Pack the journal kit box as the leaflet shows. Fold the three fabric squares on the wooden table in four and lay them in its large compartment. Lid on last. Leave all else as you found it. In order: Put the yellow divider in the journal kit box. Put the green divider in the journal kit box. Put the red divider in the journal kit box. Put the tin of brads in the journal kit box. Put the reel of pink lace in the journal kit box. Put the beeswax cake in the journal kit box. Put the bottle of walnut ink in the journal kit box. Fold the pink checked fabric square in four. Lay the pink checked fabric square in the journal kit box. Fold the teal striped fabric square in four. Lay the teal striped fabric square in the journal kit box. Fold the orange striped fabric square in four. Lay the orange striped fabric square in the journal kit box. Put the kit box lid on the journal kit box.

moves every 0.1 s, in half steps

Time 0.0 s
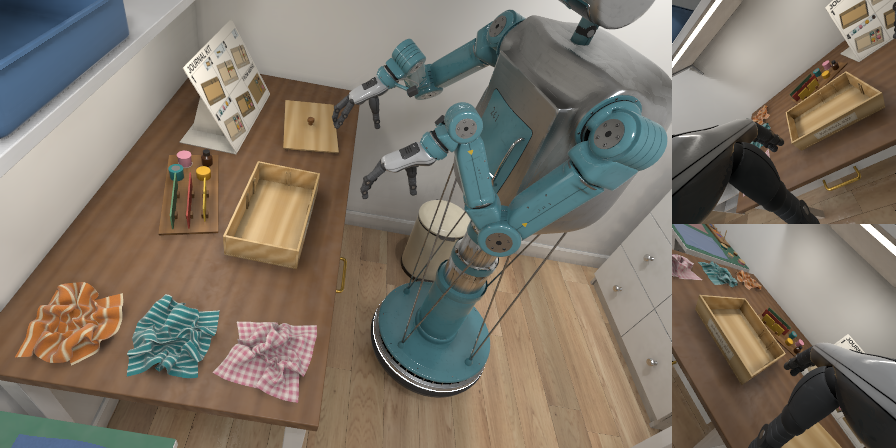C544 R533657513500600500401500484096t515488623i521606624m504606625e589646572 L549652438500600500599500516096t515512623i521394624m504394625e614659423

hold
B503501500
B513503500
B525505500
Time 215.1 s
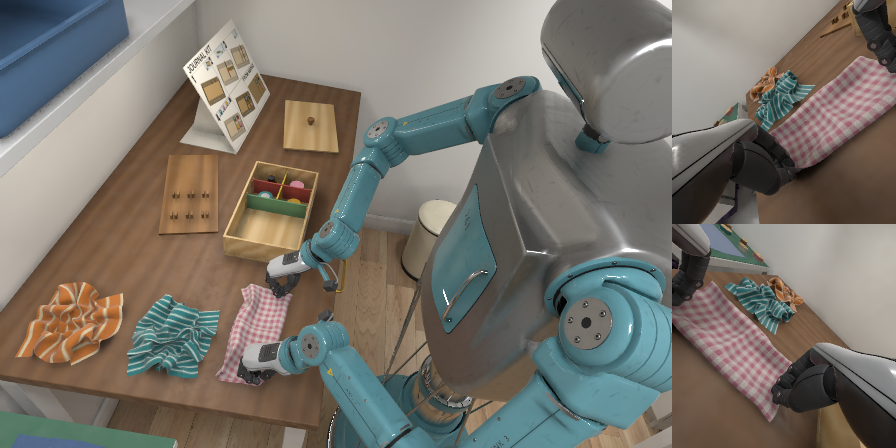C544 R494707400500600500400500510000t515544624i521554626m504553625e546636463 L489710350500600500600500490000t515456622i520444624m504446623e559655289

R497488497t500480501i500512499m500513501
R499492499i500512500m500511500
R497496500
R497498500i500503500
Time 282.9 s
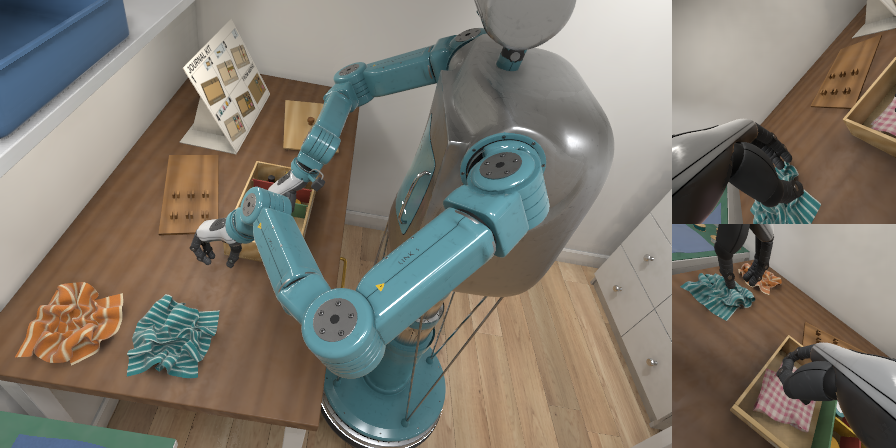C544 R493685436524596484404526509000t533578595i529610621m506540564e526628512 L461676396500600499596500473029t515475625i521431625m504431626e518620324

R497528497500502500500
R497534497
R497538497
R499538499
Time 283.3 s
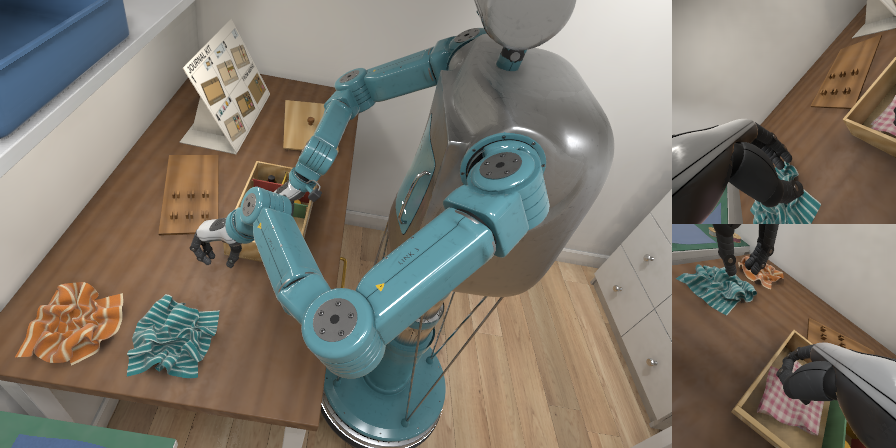C544 R492692435524596484404526510000t533578595i529610621m506540564e528631510 L461676396500600499596500473029t515475625i521431625m504431626e518620324

R500538500
R500536500
R500530500500500500500
R500524500e500502494
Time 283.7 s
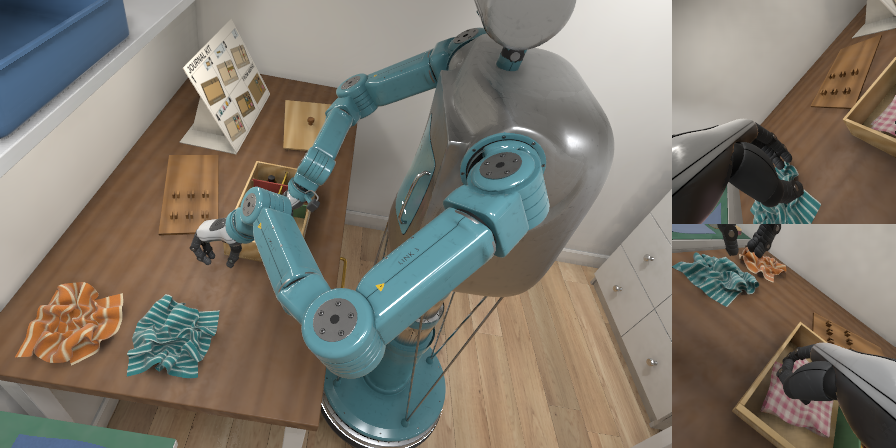C544 R492699435524596484404526510000t533578595i529610621m506540564e530634509 L461676396500600499596500473029t515475625i521431625m504431626e518620324

R500516500e498500496
R499510501
R500504500
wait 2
R500502500
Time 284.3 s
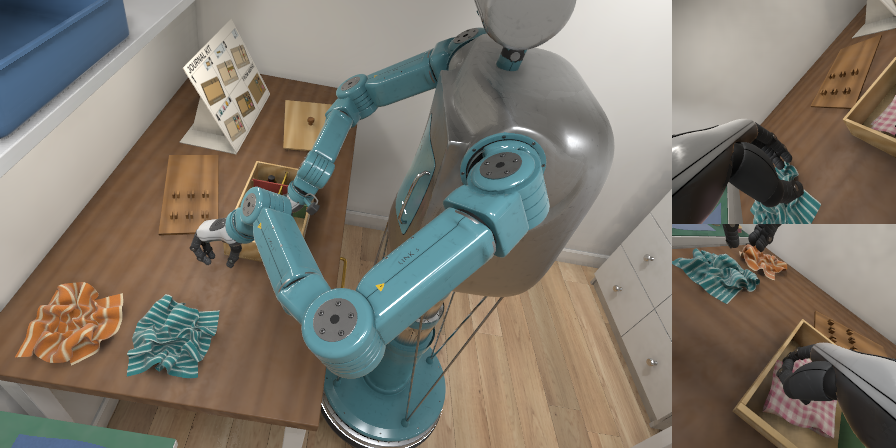C544 R492701435524596484404526510000t533578595i529610621m506540564e530634508 L461676396500600500596500473029t515475625i521431625m504431626e518620324

R500504500
R500506500
R500508500
R500510500
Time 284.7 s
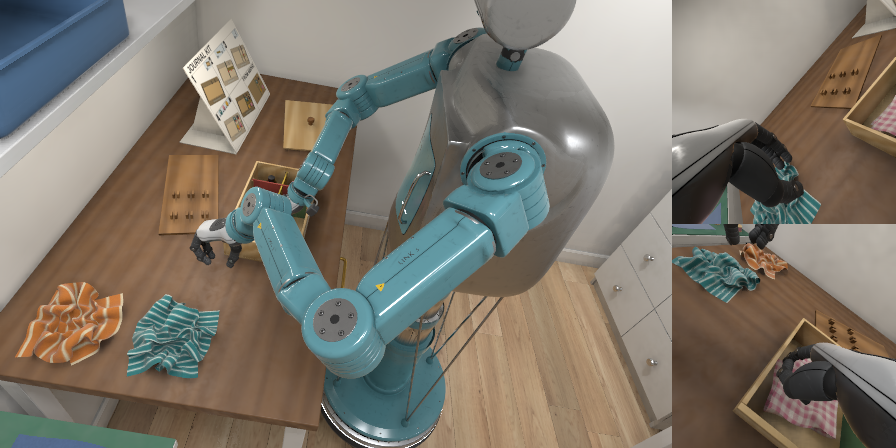C544 R492702435524596484404526510000t533578595i529610621m506540564e530634508 L461676396500600500596500473029t515475625i521431625m504431626e518620324

R500510500
R500510500
R500510500
R500510500
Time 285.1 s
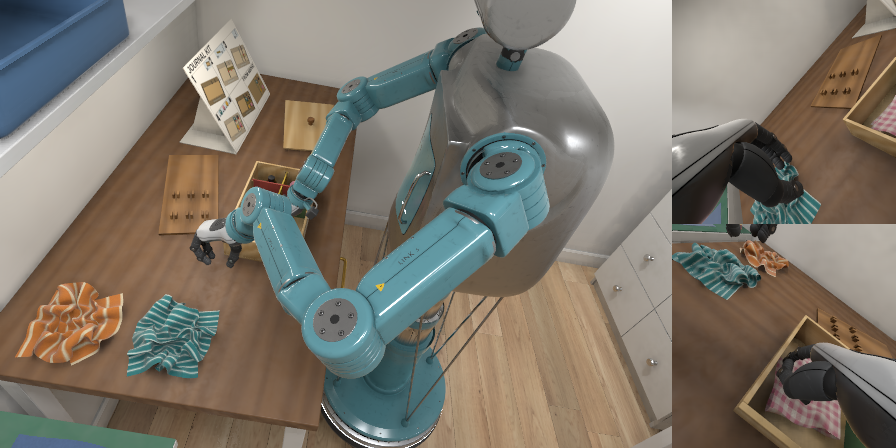C544 R492704435524596484404526510000t533578595i529610621m506540564e530635508 L461676396500600500596500473029t515475625i521431625m504431626e518620324

R500510500
R500510500
R500508500
hold
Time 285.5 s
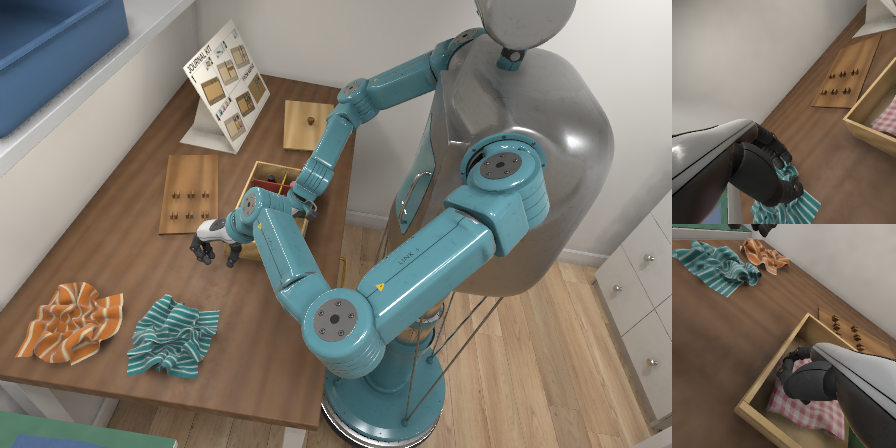C544 R492706435524596484404526510000t533578595i529609621m506540564e531636507 L461676396500600500596500473029t515475625i521431625m504431626e518620324

R500500500
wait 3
Ri500501500
hold
hold
R501502499
hold
hold
R500502500
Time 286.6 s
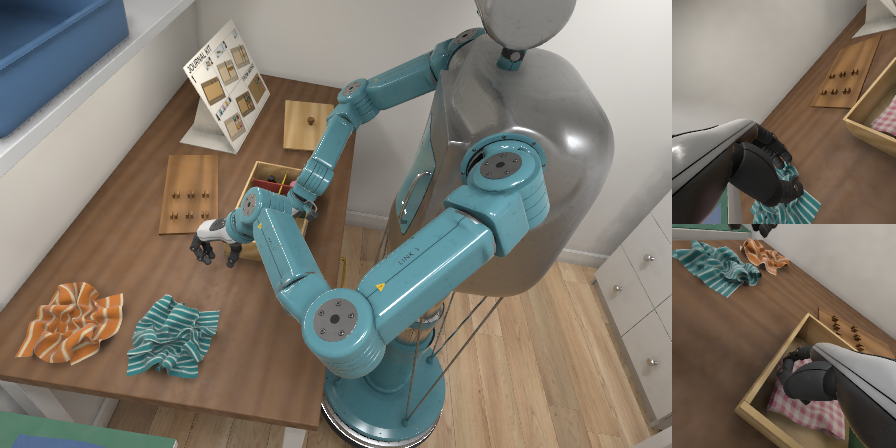C544 R492706435524596484404525510000t533578595i529611621m506540564e531636507 L461676396500600500596500473029t515475625i521431625m504431626e518620324

R494502500i500499500
R492502500
R490504502
R489504503
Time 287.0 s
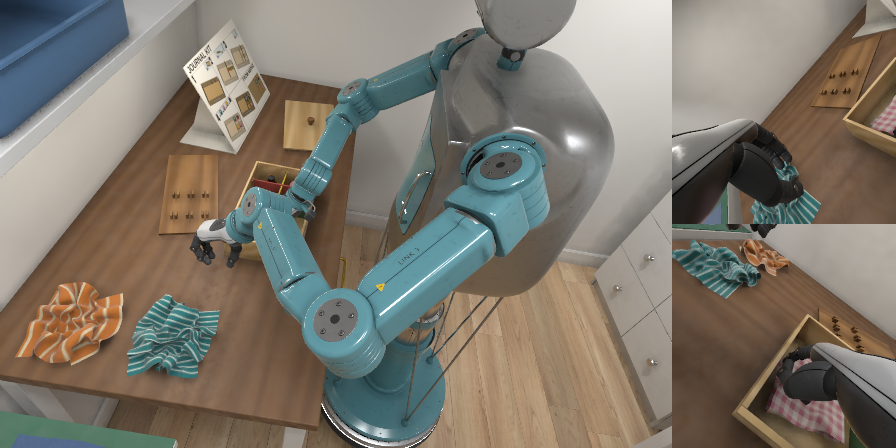C544 R491706435524596484404525509000t533578595i529609621m506540564e531636507 L461676396500600500596500473029t515475625i521431625m504431626e518620324

R489502503
R490502502
R489504501i499502500
R487504502
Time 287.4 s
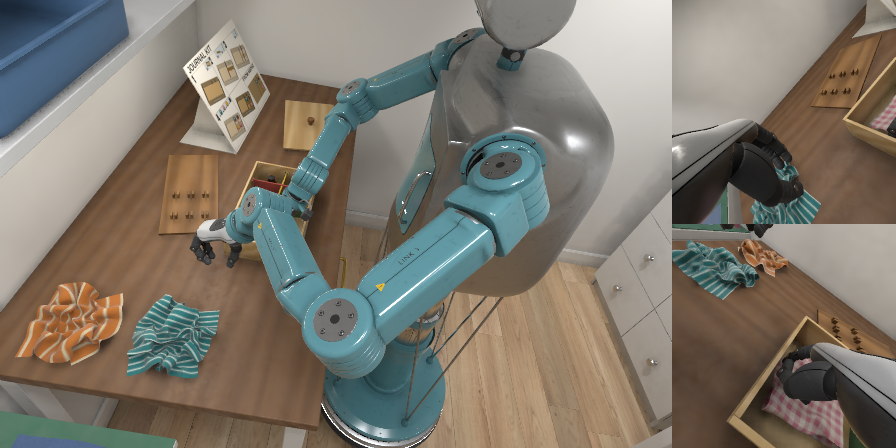C544 R488706435523596484404525509000t533578595i529609621m506540564e530636506 L461676396500600499596500473029t515475625i521431625m504431626e518620324

R489502503
R490502505
R489504503
R489504503
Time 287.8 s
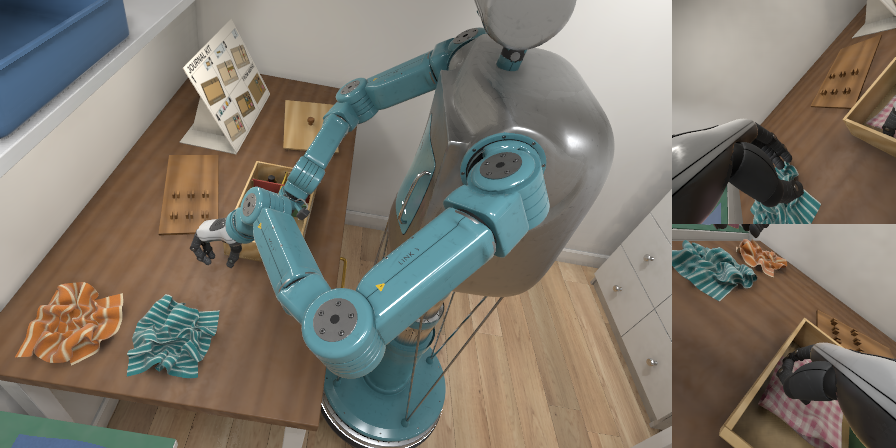C544 R486706435523596484404525509000t533578595i529610622m506540564e530635506 L461676396500600500596500473029t515475625i521431625m504431626e518620324

R489504503
R489504503
R489504503
R489504503
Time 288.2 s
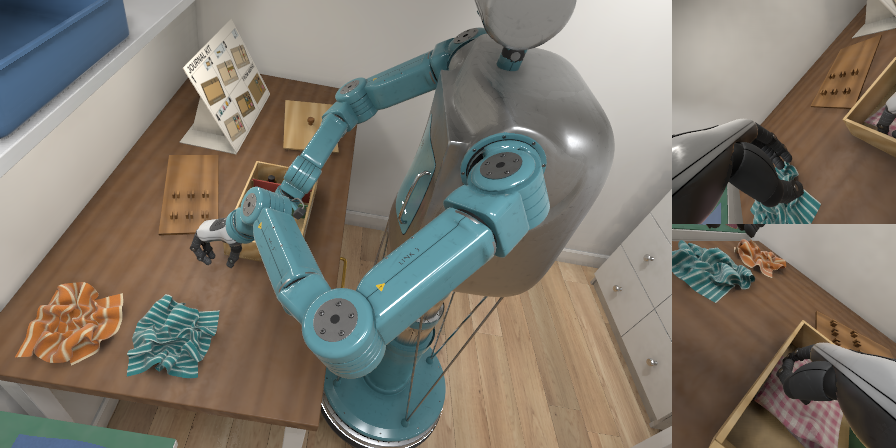C544 R484706436523596483404525509000t533578595i529610622m506540564e529635505 L461676396500600500596500473029t515475625i521431625m504431626e518620324

R489504503i499500499
R489504503
R489502503
R490502502
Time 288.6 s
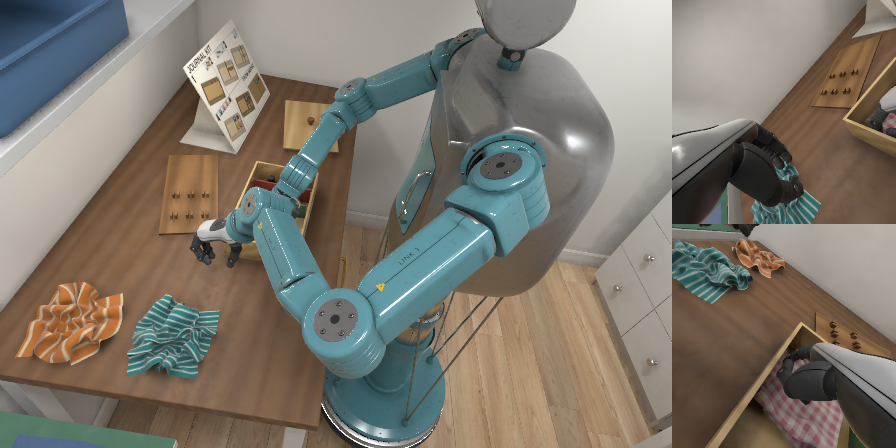C544 R482706436523596484404525509000t533578595i529609621m506540564e529634505 L461676396500600500596500473029t515475625i521431625m504431626e518620324

hold
R499504501i500501500
hold
R499502501
R499502501i500501500
hold
Ri500501500
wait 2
R499498501
